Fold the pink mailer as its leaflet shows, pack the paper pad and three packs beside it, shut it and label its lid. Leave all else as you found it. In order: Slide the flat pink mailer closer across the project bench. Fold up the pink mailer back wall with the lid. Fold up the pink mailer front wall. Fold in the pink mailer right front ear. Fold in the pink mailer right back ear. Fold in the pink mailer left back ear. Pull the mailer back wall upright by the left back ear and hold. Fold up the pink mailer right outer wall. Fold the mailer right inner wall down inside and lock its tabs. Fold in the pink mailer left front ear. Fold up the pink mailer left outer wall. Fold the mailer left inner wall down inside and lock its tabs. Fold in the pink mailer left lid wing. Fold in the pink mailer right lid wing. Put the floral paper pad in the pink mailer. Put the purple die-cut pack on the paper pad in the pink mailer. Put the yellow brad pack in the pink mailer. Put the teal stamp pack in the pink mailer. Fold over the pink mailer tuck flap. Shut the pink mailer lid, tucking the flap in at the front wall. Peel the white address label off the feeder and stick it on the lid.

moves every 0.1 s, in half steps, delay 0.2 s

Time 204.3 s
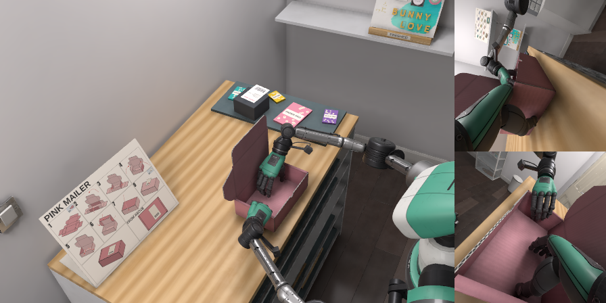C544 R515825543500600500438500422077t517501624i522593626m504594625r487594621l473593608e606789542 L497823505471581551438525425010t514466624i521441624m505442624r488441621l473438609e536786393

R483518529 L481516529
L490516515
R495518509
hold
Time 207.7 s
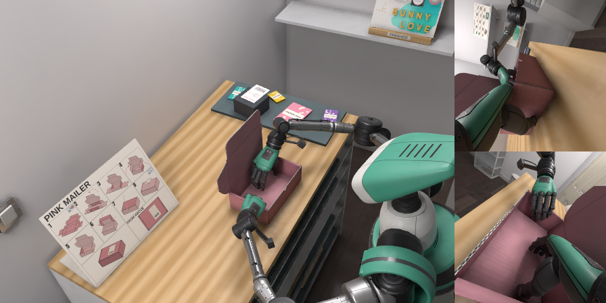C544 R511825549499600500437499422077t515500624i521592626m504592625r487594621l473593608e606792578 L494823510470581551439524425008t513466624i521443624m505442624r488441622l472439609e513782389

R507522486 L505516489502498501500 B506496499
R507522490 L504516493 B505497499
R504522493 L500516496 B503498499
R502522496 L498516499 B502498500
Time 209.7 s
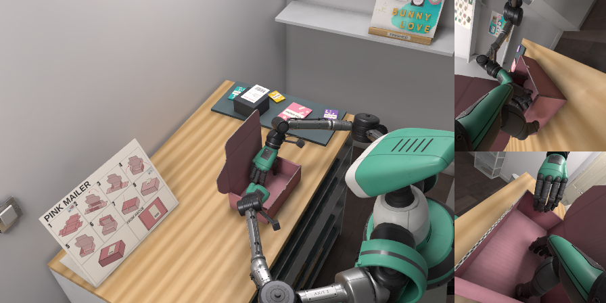C544 R510825550499600500437499422078t516500624i521593626m504593625r487594621l473593608e605792581 L498808507470591527443506418041t514481624i521425626m505426625r488426622l472423610e510764395

L480472483487482473500
L471486478490478470500e502494496
L467488477493476470500e501492498
L467490477494476472500e501500494
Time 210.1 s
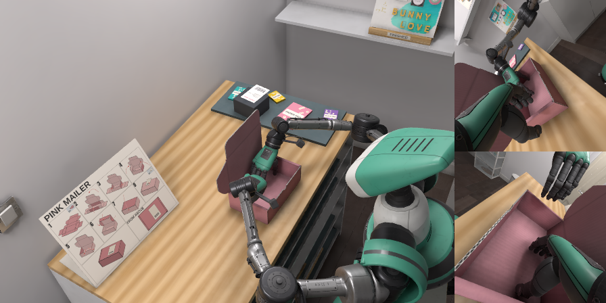C544 R510825550499600500438499422078t516500624i521593626m504593625r487594621l473593608e605792581 L497799503486598511453503412050t515486624i521421626m504421625r488420622l472418610e510760398

L467490477494476472500e501504494
L468492475494476472500e499502497
L466490474494476472500
L465492476494476472500
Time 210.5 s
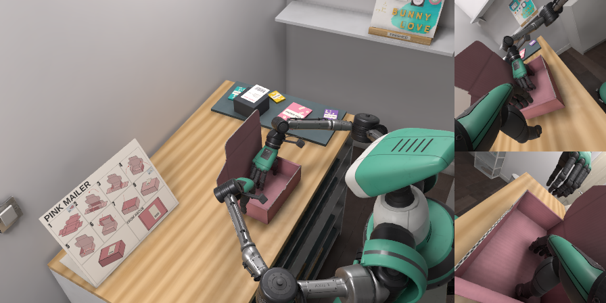C544 R510825550499600500438499422078t516500624i521593626m504593625r487594621l473593608e605792581 L491796498506600506471507405050t515486624i521421626m504421625r488420622l472418610e510760396

L465492476494476472500
L468492475492476471500
L468490475492476471500
L466492478494476472500
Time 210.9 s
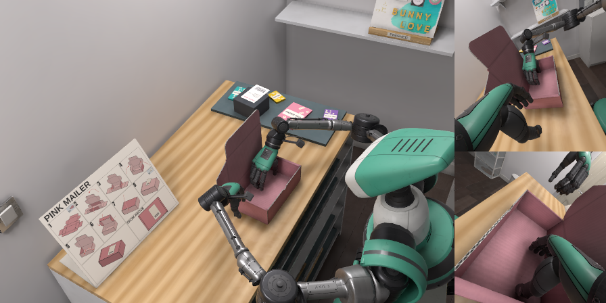C544 R510825550499600500438499422078t516500624i521593626m504593625r487594621l473593608e605792581 L485794492526596504490507401050t515486624i521421626m504421625r488420622l472418610e510761396

L466494483496474473500
L465496489497474474500
L464496495501474476500
L464496504503472477500e500500504
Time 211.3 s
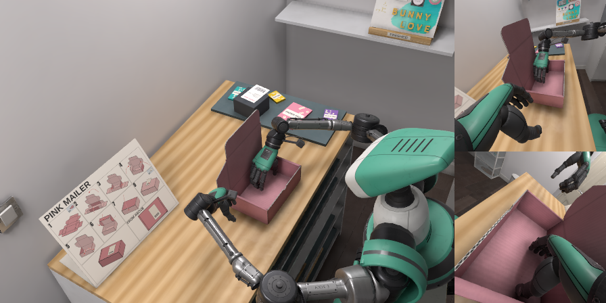C544 R510825550499600500438499422078t516500624i521593626m504593625r487594621l473593608e605792581 L478791487546588509513503401050t515486624i521421626m504421625r488420622l472418610e510762396

L463498511505472478500
L462498517508470479500
L462500521510470480500
L461500523510470480500
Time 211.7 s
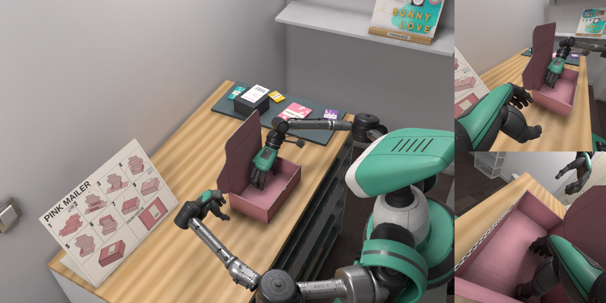C544 R510825550499600500438499422078t516500624i521593626m504593625r487594621l473593608e605792581 L471790489557579523534502406050t515486624i521421626m504421625r488420622l472418610e509764398

L462502526508470479500
L463502524508468479500e498520504
L461500523509468482500t500502500i500498500m500497500r500498500l500498500
L461502529511468483500
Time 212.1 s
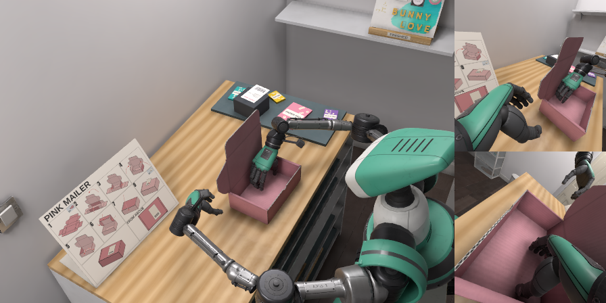C544 R510825550499600500438499422078t516500624i521593626m504593625r487594621l473593608e605792581 L464790494561569539553502415050t515486624i521421626m504421625r488420622l472418610e509767399

L459500537513468484500e498522513
L459502542514468485500e496524516
L460500545515470488500
L471500548513474488500
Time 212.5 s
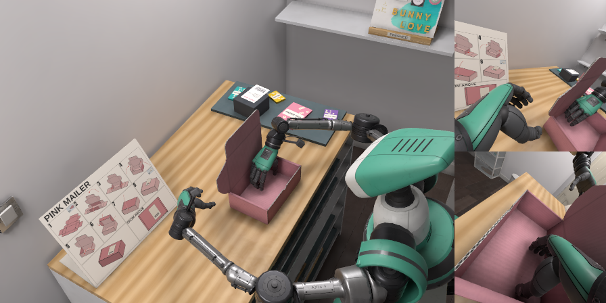C544 R510825550499600500437499422078t516500624i521593626m504593625r487594621l473593608e605792581 L456789502557557559571500430054t515488624i521419626m504419625r488418622l472416610e508771402

L486502549509478491500
L510502552504486496500
L529502548
L539500529
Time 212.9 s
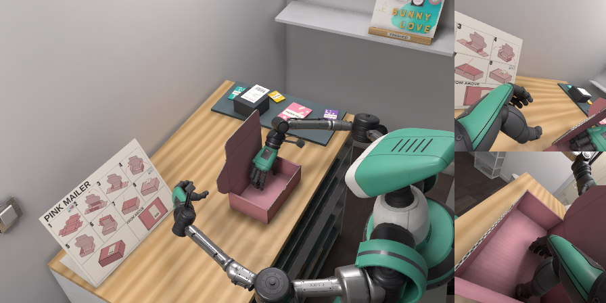C544 R510825550499600500438499422078t516500624i521593626m504593625r487594621l473593608e605792581 L451789512549547573583500444054t515488624i521419626m504419625r488418622l472416610e508773406

L541502503500500500500
L542504483
L541504476e509490446
L542508479e509488451
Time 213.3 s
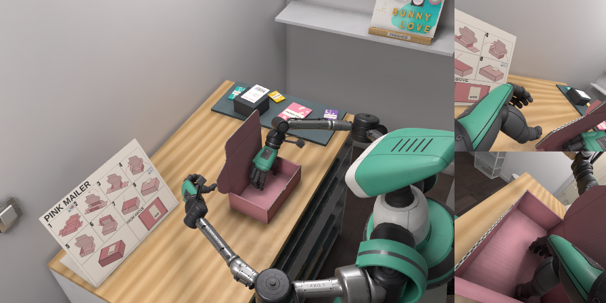C544 R510825550499600500438499422078t516500624i521593626m504593625r487594621l473593608e605792581 L460788516548547574584500445054t515488624i521419626m504419625r488418622l472416610e509772399

L544508484e510490458
L546512494e507494468
L545506505t500504500e506488479
L542504519t500506500
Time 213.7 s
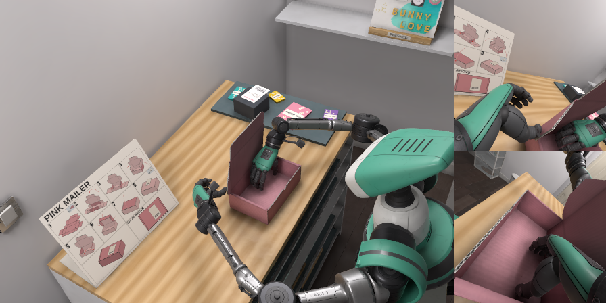C544 R510825549499600500438499422078t515500624i521593626m504593625r487594621l473593608e605792581 L469790512548547574584500445051t515484624i521419626m504419625r488418622l472416610e511770390

L532492534t500507500
L520488544
L508484547t501499501i500503500m500503500r500503500l500501500
L502488550t501495500i500505500m500505500r500505500l500503500
